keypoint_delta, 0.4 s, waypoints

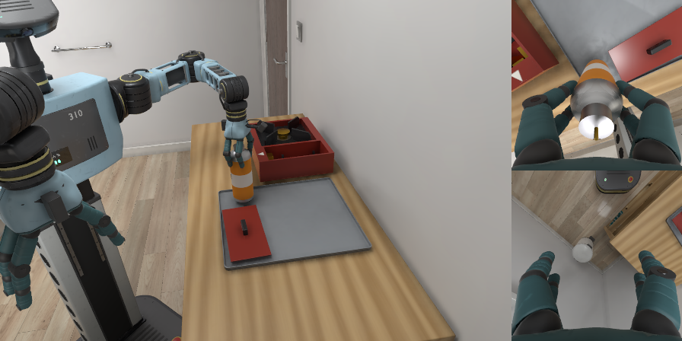R -275 334 342, 0 100 0, 60 0 80, 112, tips 19 -66 131, 19 66 131, -19 66 131, -19 -66 131. L -77 524 947, 0 100 -1, -34 -1 -94, 48, tips 19 32 130, 19 -33 131, -19 -34 131, -19 33 131. Camera 685, -3 52 86, 100 5 0

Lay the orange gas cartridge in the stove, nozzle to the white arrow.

R500500499500501501500500501 L572479478535501512468500489t499472491i500543481m500546480r500457481
